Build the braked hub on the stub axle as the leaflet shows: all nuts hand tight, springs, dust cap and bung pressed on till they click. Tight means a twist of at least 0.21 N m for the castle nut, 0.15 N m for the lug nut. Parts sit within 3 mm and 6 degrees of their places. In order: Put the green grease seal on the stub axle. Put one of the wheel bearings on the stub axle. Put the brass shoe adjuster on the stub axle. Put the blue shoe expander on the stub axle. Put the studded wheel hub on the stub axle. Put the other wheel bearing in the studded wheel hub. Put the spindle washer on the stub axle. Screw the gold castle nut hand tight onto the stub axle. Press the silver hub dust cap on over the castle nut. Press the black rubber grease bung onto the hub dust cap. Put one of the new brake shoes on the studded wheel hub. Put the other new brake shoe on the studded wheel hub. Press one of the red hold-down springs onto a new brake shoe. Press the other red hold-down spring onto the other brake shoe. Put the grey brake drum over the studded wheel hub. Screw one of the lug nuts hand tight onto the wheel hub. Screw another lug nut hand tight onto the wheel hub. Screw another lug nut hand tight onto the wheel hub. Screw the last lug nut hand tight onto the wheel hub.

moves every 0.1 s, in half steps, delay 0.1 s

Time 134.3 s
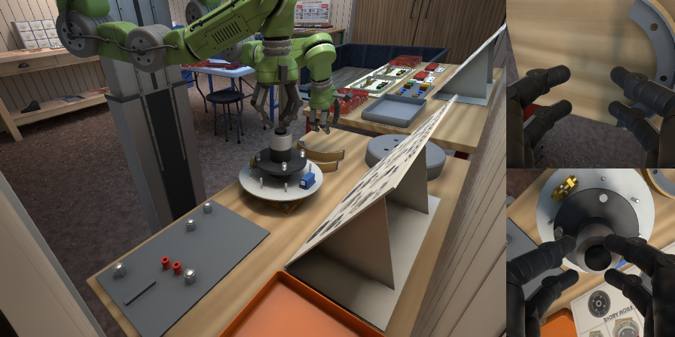C532 R509562405500600500596500526025t518480646i518520647m482522646r482479647e437521425 L553591458522594526439535429032t519523647i518476646m482476646r482524647e483531495

R421526428500454500500 L447542446t500498500i500502500m500501500r500498500
R423532424500454502500 L464532462t500498501i500503501m500503501r500497501
R423534424500454502500 L482518480t500492497i500512496m500512496r500488496
R425534426498454502500 Lt500499501i500500501m500500501r500500501
R423534428498454500500e468518495 Lt500494498i500508497m500507497r500492497
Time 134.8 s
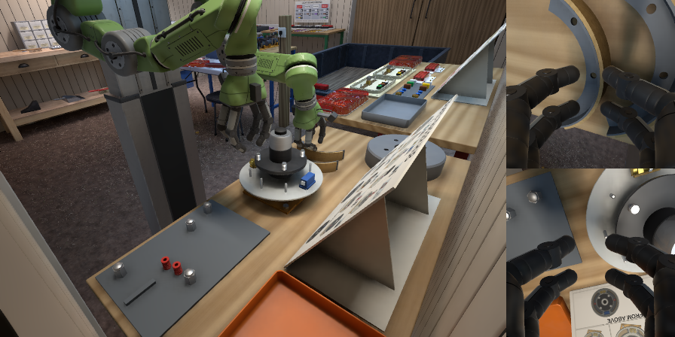C532 R490568386500600501579499561026t518479646i518521647m482522646r482478646e425523422 L542599446522594527439535429015t519516646i518485645m482485645r482515646e482534491

R423534428498454500500e475522493 Lt500504502i500494503m500494503r500506503e500498502
R421532426498454502500
R423532426498452502500 Lr500505502
R423534426498452502500
R425534426498454500500
